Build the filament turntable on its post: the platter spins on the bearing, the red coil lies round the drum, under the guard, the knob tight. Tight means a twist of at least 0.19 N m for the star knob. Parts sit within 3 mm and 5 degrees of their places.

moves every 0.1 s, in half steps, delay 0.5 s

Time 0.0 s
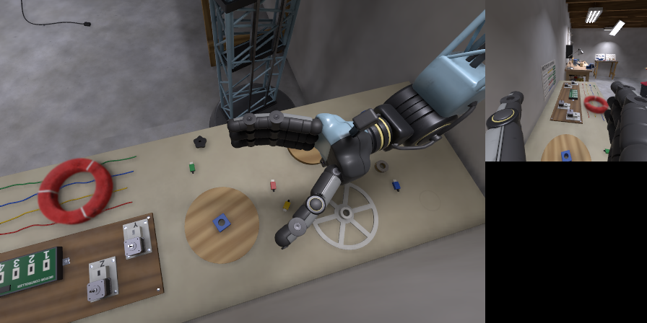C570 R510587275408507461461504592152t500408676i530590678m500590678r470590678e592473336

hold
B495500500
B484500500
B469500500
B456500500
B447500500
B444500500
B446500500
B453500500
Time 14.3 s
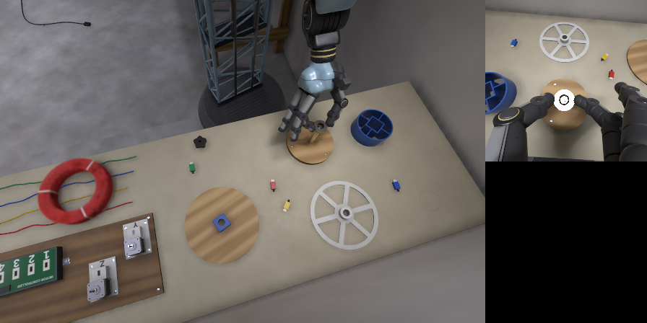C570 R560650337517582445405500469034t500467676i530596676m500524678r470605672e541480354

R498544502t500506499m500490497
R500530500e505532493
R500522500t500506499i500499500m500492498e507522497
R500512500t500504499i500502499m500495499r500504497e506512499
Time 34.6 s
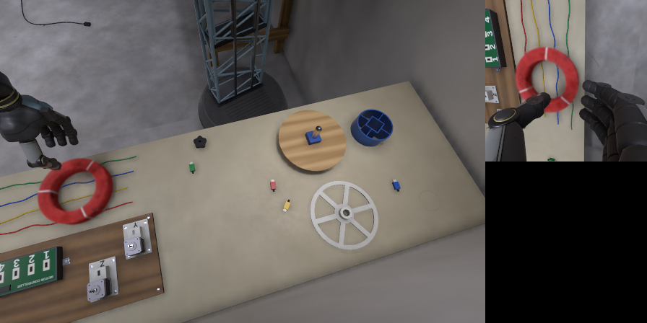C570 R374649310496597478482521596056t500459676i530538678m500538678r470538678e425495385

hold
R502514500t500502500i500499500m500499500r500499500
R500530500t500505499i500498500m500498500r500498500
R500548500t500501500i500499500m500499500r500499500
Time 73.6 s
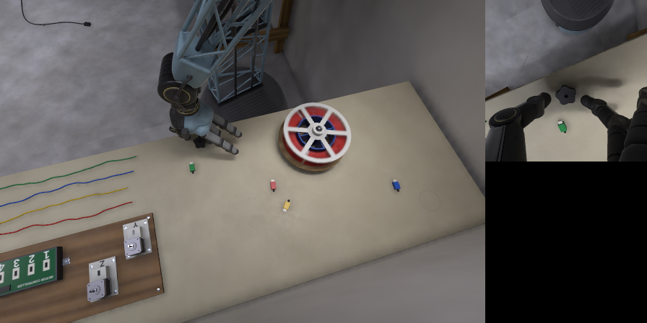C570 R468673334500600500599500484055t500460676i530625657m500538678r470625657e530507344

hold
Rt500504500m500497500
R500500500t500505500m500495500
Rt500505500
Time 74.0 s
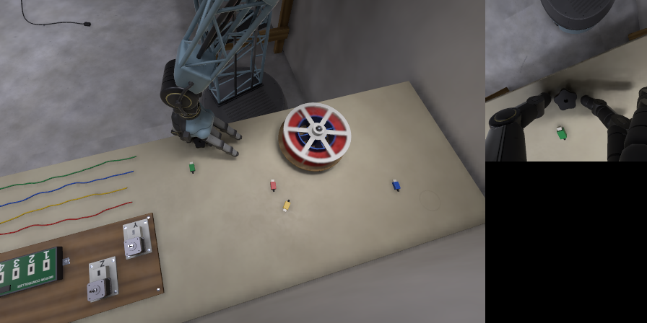C570 R468675334500600500599500484055t500460676i530625657m500538678r470625657e529509344

Rt500505500m500495500
Rt500505500m500495500
Rt500505500m500495500
Rt500505500m500495500
Rt500502499m500498499
Rt500504499i500496503m500493498r500496503
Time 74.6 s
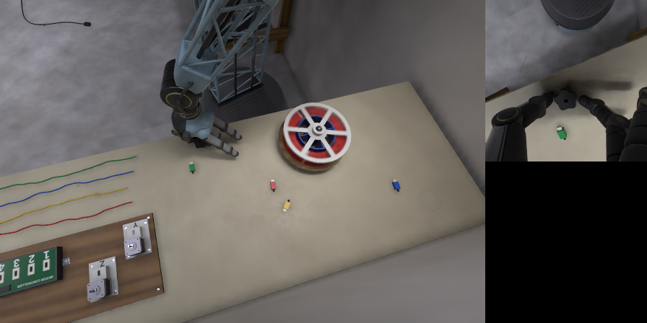C570 R468675334500600500599500484045t500465676i530625657m500533678r470625657e529509344

Rt500506498i500493506m500489497r500493506
R500494500i500493506r500493506
R500482500t500507498i500492506r500492506
R500466500i500492506r500492506
R502452500500498500500t500507498i500492506r500492506
R515438501500488500500i500492505r500492505
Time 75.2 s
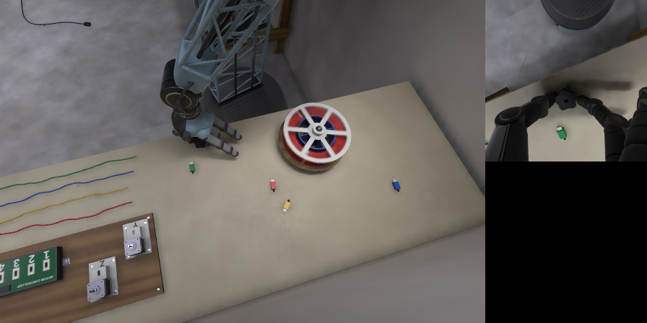C570 R468675334500600500599500484039t500468676i530623658m500530678r470623659e529509344

R533428502500474500500i500492505r500492505
R553426502500458500500i500492505r500492505
R572434503502444500500i500492505m500489497r500492505
R582444501502436500500i500492504r500492504
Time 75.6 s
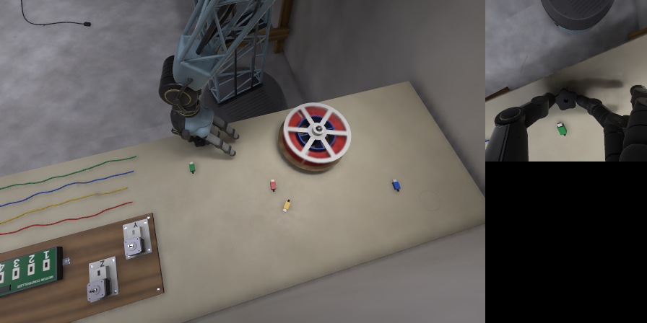C570 R468670334500600500599500484038t500468676i530614666m500529678r470614666e531503345

R584456500502432500500
R584466502500430500500
R586474502500432500500i500496501r500496501
R586478500500432500500
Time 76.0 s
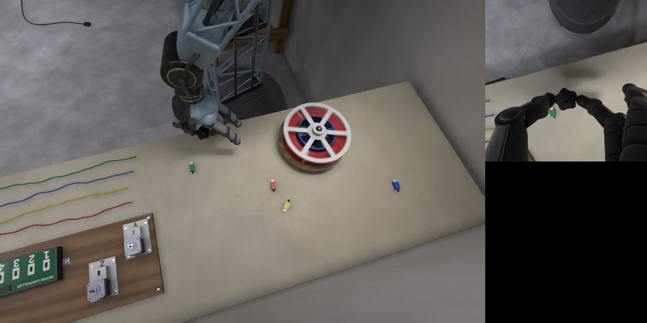C570 R476655334500600499600500508037t500469676i530605672m500529678r470604672e540488351

R586484502502432500500
R586486502502432500500
R586490502500432500500
R584494500500432500500
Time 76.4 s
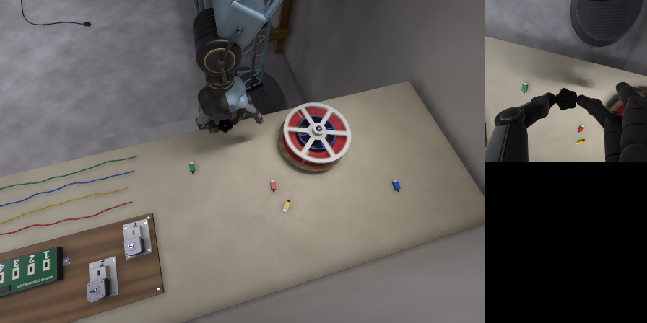C570 R494646335500600499582500557037t500469676i530597675m500529678r470597675e552477359

R584498500500432500500
R586500500500432500500
R584500502500434500500
R584502502500434500500
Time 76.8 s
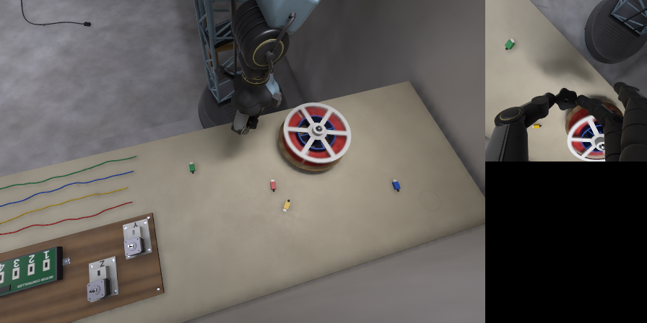C570 R513642335500600500543500590037t500469676i530594676m500529678r470594676e561471366

R584506502500432498500
R580506501500436498500
R571506501500442500500
R561506501500452500500
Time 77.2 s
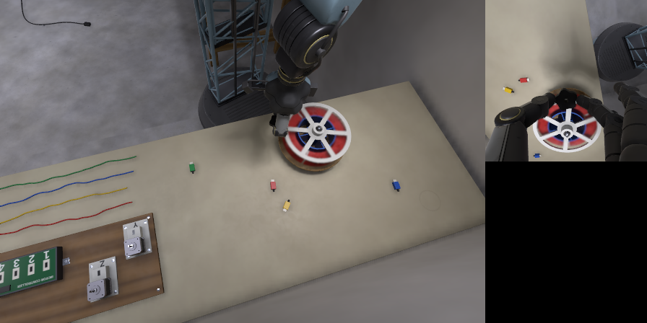C570 R532642335500600500492500600037t500469676i530594676m500529678r470594676e569468372

R551506502500460500500e514502508
R537504501500470500500e507500505
R524502499500480498500
R514502499500490498500
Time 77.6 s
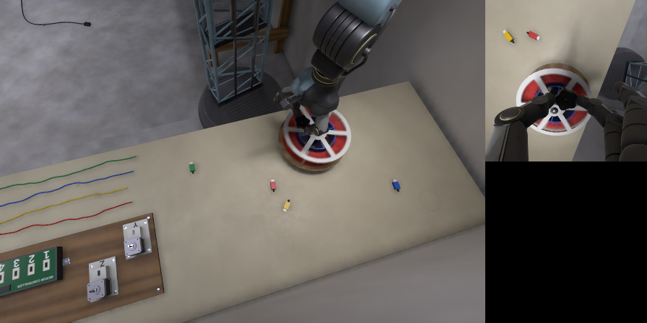C570 R549643336500600500445500583037t500469676i530594676m500529678r470594676e575468376

R506500499500496500500
R502500502500498500500
hold
hold
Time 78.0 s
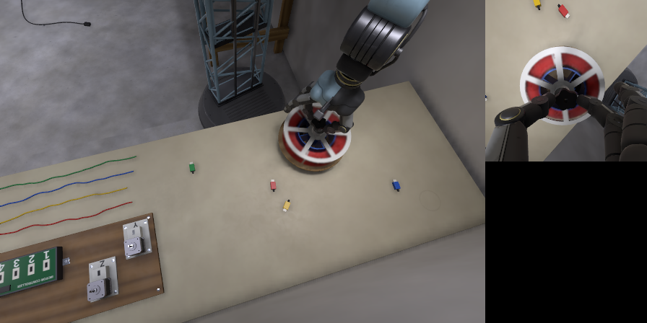C570 R559644336500600500424500565037t500469676i530594676m500529678r470594676e577468377

hold
hold
hold
R500506498
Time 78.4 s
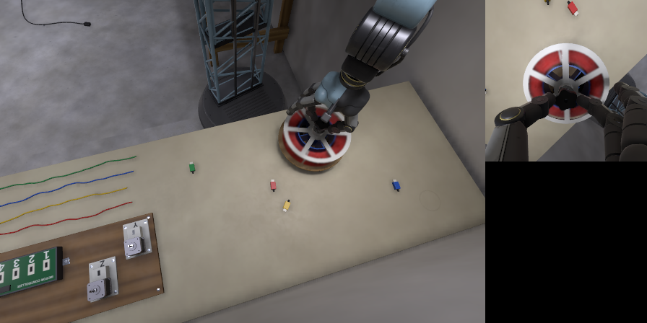C570 R561644336500600500421500562037t500469676i530594676m500529678r470594676e577468377

R500512498500498502500
R500512500
R500510500
R500510500
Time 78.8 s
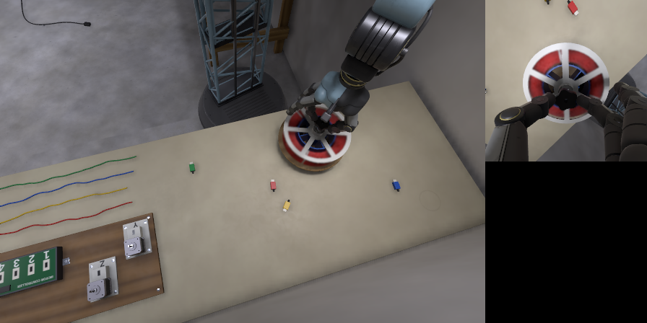C570 R561644336500600500421500562037t500469676i530594676m500529678r470594676e577468377

R500510500
hold
hold
R500506500500510500500t500510497i500503499m500483495r500503499
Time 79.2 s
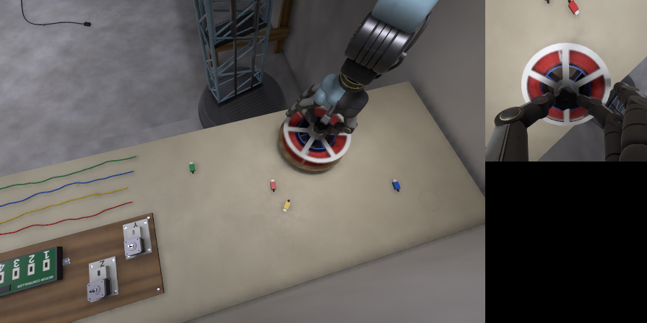C570 R561647336499600500421500561037t500469676i530594676m500529678r470594676e578471377

R500506500500524500500t500515496m500476492
R500504502500542500500i500501500r500501500
R500504500500560500500
R500506500500578500500i500498501
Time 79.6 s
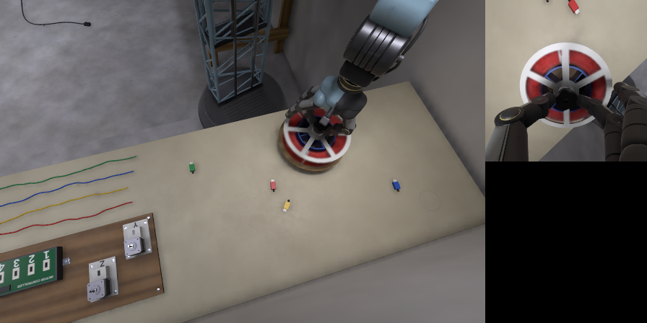C570 R561648336499600500421500561037t500469675i530594676m500529678r470594676e578471376

R500504500500588500500
R502504500500590500500
R502504500500588500500
R502504500498586500500
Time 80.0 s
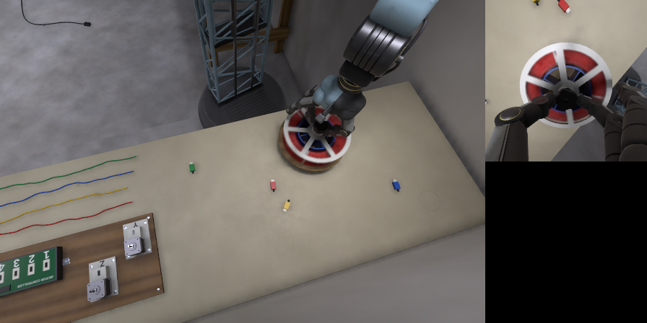C570 R561648336499600500437500578036t500469675i530596675m500529677r470596675e582473378

R502504500498584500500
R502504500500584500500
R502504500500584500500
R502504500500584500500
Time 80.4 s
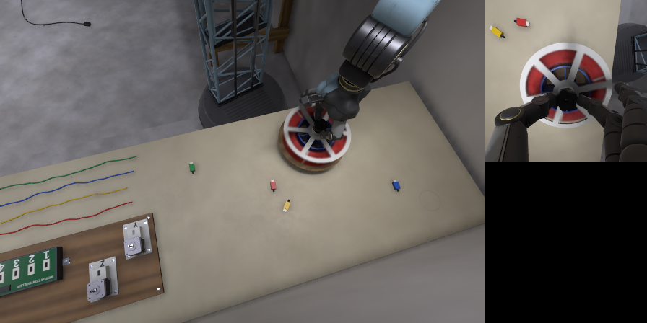C570 R561648336500600500497500600036t500469675i530595676m500529677r470596676e591478383

R502504500498584500500
R502504500498584500500e528524517
R502504498500584500500
R502504498500584500500
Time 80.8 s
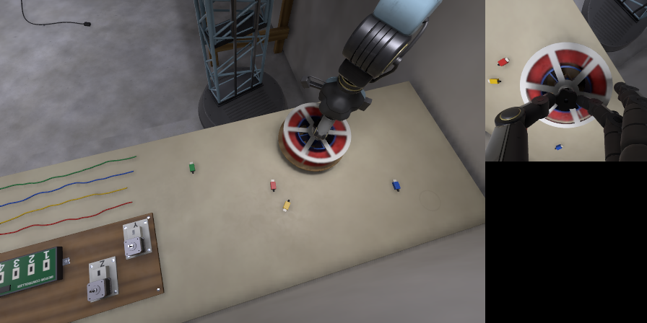C570 R561648336500600500557500582036t500469675i530595676m500529677r470596676e597481386

R502504498500584500500
R502504500500584500500
R502504498498582500500
R500502498498582500500
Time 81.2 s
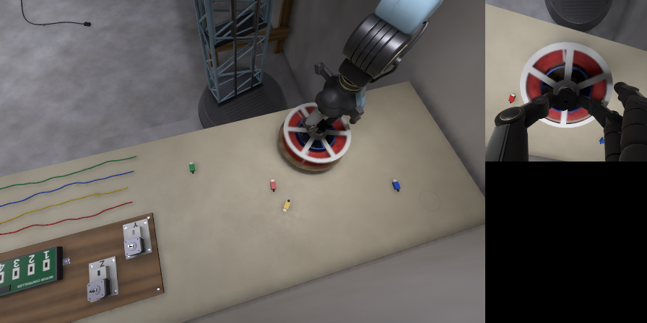C570 R561648336499600500595501533036t500469675i530595676m500528677r470596676e602485390

R500502498500584498500
R500504498500584498500
R500504498500584500500
R502502500500582500500
